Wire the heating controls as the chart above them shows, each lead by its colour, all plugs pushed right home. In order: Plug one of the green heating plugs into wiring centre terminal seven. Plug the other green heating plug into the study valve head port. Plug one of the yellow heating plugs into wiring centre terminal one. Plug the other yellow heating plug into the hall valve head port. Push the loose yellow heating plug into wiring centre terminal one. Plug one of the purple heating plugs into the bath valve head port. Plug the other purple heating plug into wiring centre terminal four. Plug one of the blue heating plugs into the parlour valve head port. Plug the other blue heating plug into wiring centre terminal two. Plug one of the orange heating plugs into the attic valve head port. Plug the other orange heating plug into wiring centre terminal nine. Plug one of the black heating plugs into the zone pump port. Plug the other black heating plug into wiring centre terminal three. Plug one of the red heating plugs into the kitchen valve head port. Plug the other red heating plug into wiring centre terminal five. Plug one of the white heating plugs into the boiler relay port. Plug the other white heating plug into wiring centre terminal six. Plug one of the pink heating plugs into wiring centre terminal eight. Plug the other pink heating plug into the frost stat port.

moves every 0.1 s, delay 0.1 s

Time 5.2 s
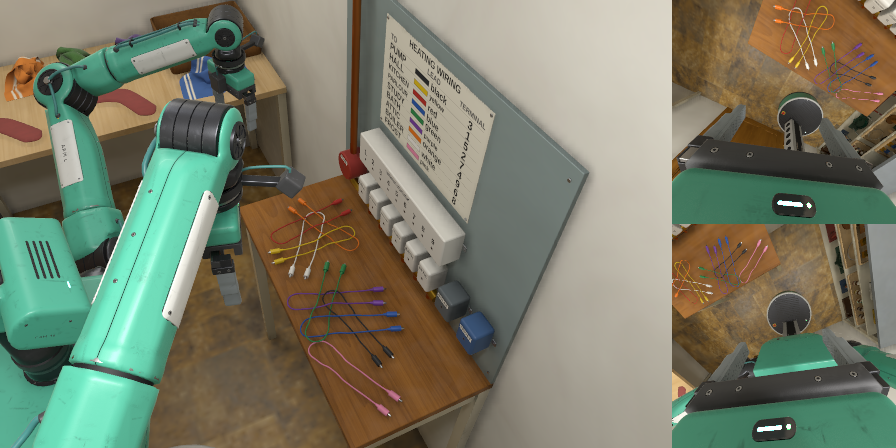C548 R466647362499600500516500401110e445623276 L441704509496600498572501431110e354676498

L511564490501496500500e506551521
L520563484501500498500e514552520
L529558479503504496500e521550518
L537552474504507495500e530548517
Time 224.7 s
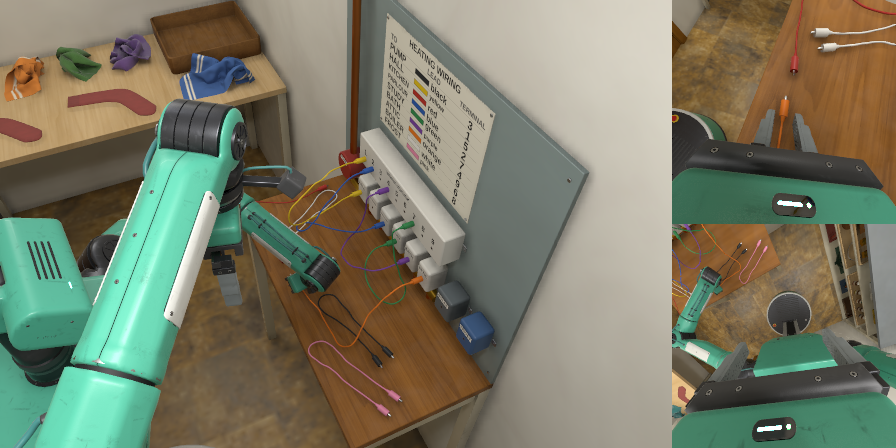C548 R466647362499600500516500401110e444622276 L470821485465579550582500557027e413747502

L493515507500499500500
L497513503
L499507500
L499502499
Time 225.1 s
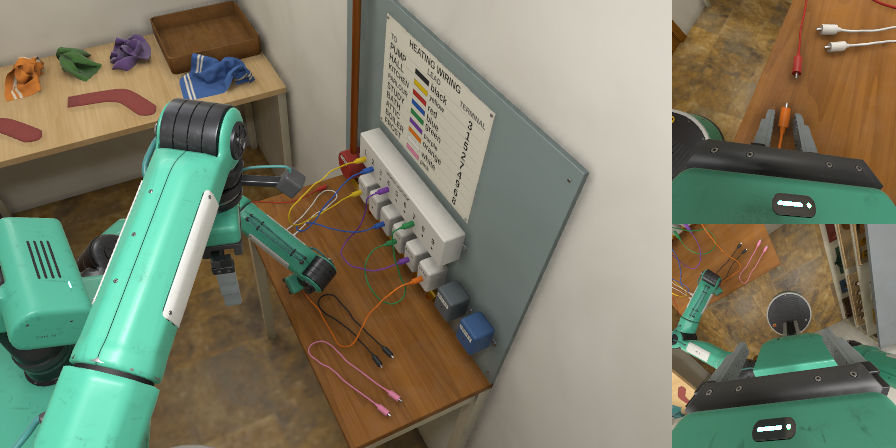C548 R466647362499600500516500401110e444622276 L468826487465579550582500558027e412748502

hold
L499501499500500500472
hold
hold
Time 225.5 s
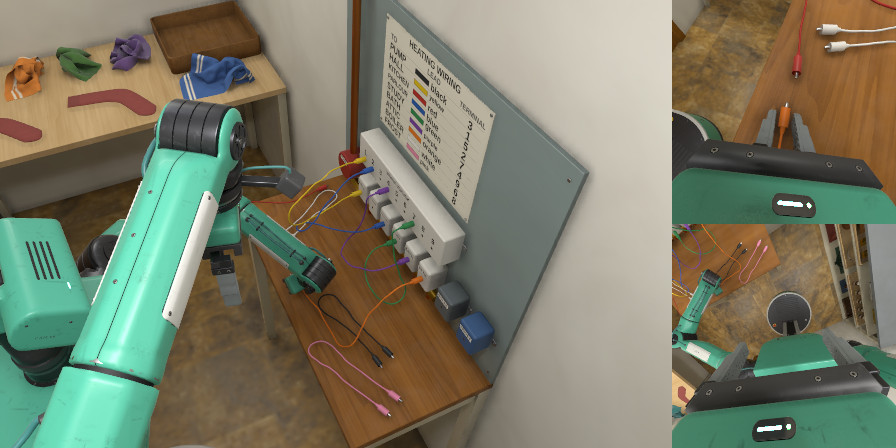C548 R466647362499600500516500401110e444622277 L468826487465579550582500558015e412748502

hold
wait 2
L500486497500503500500
L502470495500506500500
L506457491500510500500
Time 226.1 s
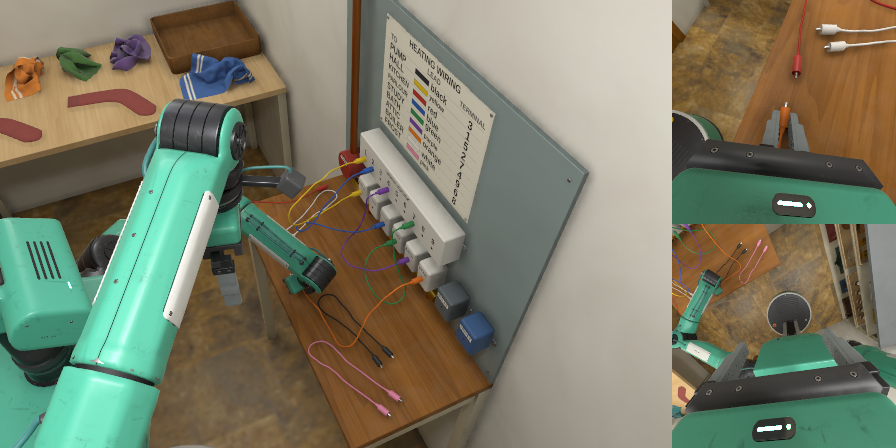C548 R466647362499600500516500401110e444623277 L468824487465579551583500556013e412748502

L508453487500514500500e504483504
L511454483501517500500
L513456481501518500500
L514458481500518501500
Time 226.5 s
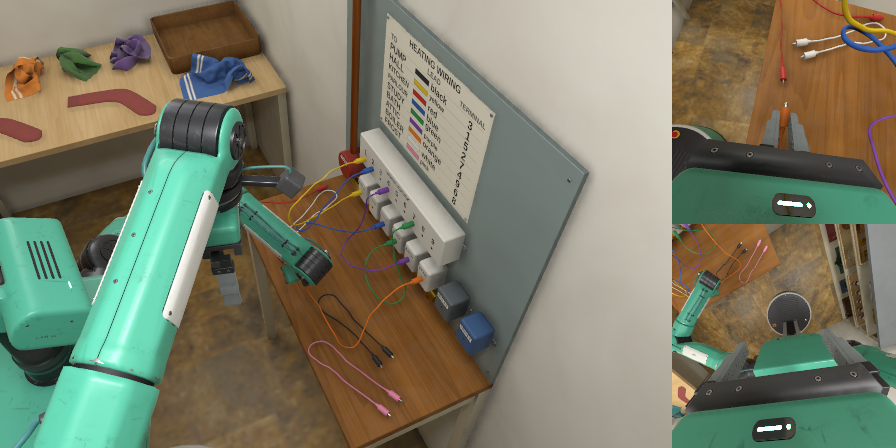C548 R466647362499600500516500401110e444623276 L472804481478579557593499536013e413740505

L513458481500518501500
L513458481500519500500e511481501
L513458481500519500500e513475501
L514459481501519500500e514475500
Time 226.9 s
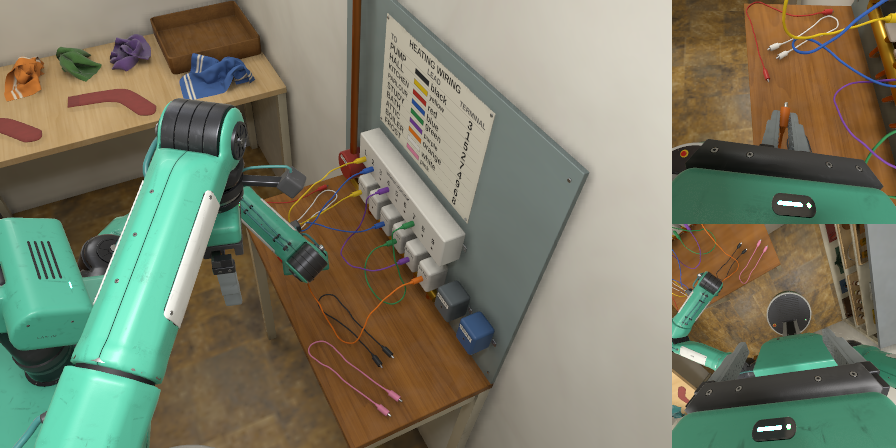C548 R466647362499600500516500401110e444623277 L478787474495579561600500509013e417733505

L515463480500519500500e512482499
L518466480500519500500e513481498
L520469480500519500500e515481496
L521474479500519500500e515484496
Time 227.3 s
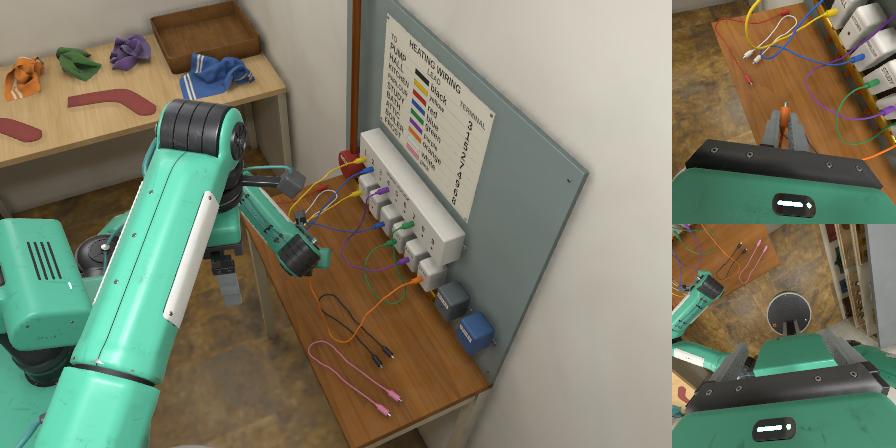C548 R466647362499600500516500401110e444622276 L486772466511579561598500482013e422724504

L522477478500519500500
L523478478500519500500
L524478479500519499500
L523480479500519499500
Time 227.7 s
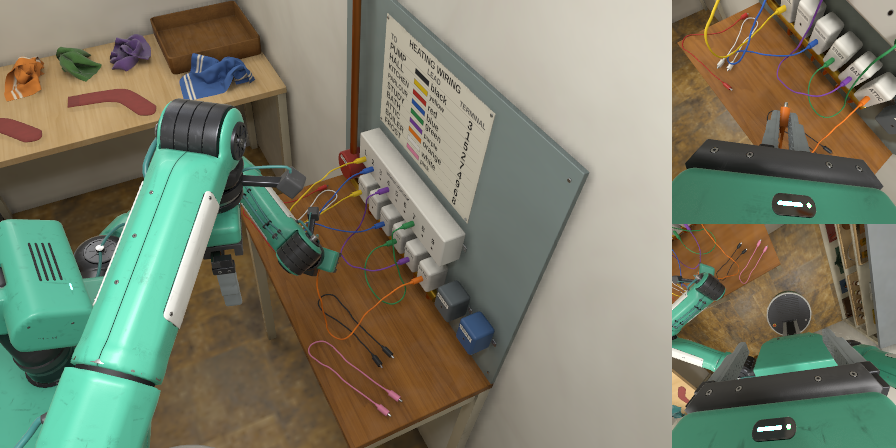C548 R466647362499600500516500401110e444623277 L495762457527579555590500456013e428720502

L524479478500519500500
L524480479500519500500
L526482480500519500500
L530487485500520499500e506492497
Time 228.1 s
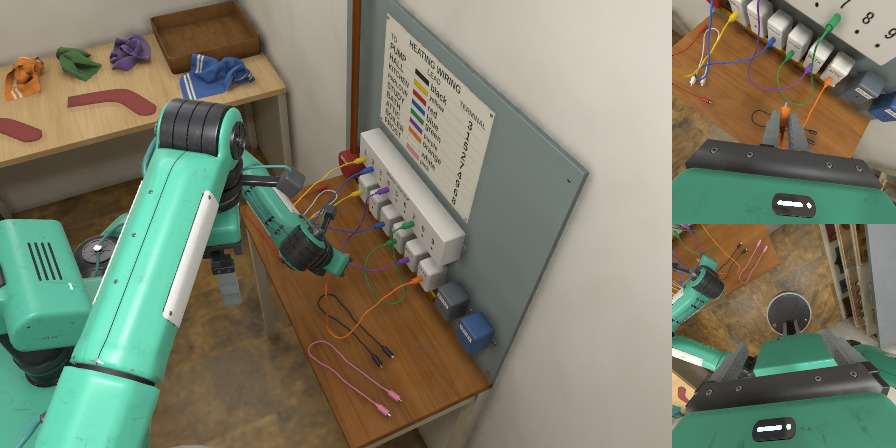C548 R466647362499600500516500401110e444623277 L506754449542579546574500433013e433718500

L536492489500520499500
L543498495500519500500
L547504500500517500500e509509495
L548507506499514500500
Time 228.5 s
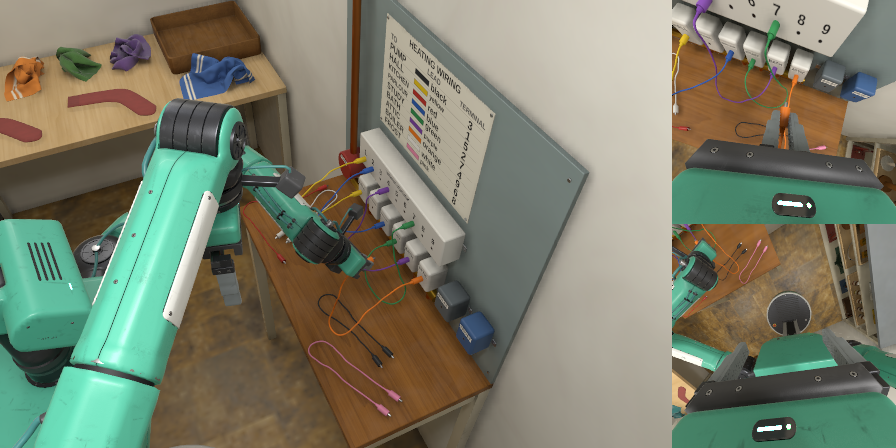C548 R466647362499600500516500401110e444623277 L519752445551579534555500417013e435716499

L546507509499510499500
L541506512500505499500
L533505511
L519502507
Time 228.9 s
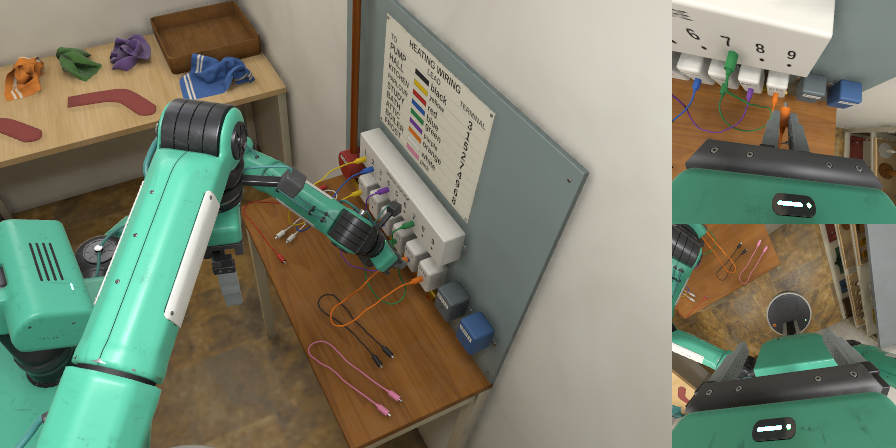C548 R466647362499600500516500401110e444623277 L539755449556579526542500409013e439720496

hold
hold
hold
hold
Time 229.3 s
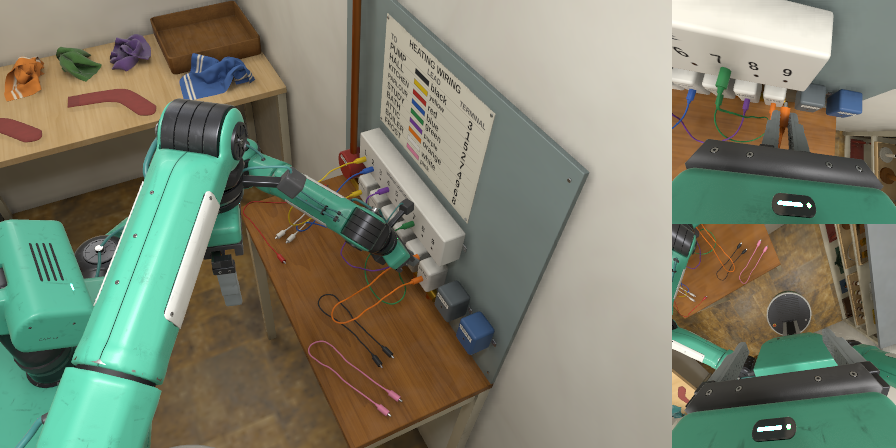C548 R466647362499600500516500401110e444623277 L544756451556578526542500409013e441720495

hold
hold
hold
L504498503500501500500
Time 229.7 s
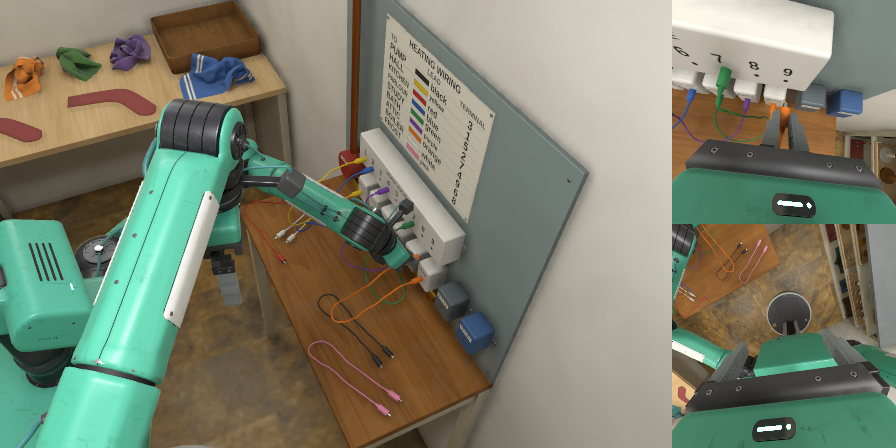C548 R466647362499600500516500401110e444623277 L544756451556578526542500409013e441720495

L509496508
L512496510
L511497508e503496498
L509498505
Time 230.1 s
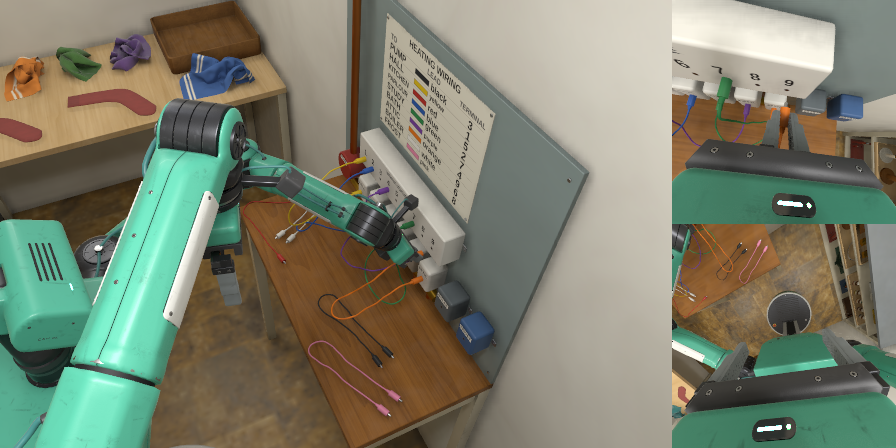C548 R466647362499600500516500401110e444623277 L547755454556579525541500409013e442720495

L507498503
L506499502
L507498503
L509499504
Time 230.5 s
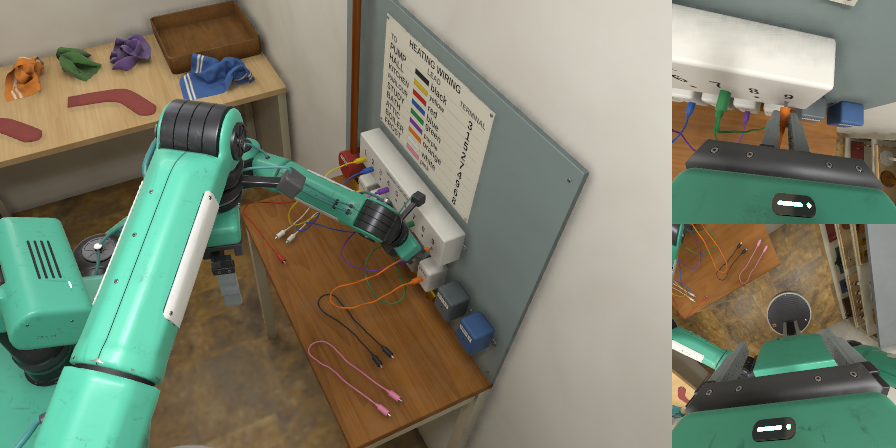C548 R466647362499600500516500401110e444622276 L551755456556579525541500409013e443719494

L509499504
L508501504502500496500
L506502503503500494500
L504502502502500495500
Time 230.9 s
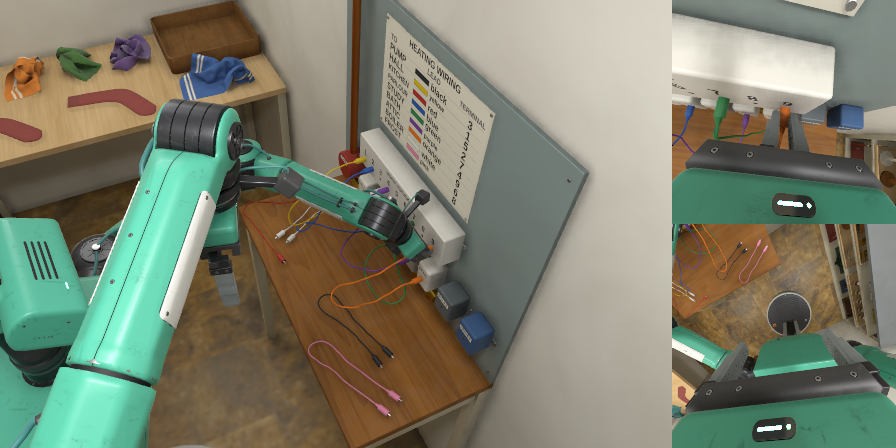C548 R466647362499600500516500401110e445622277 L553755457558577526541500409013e444720493

hold
hold
hold
L501500500500500501500
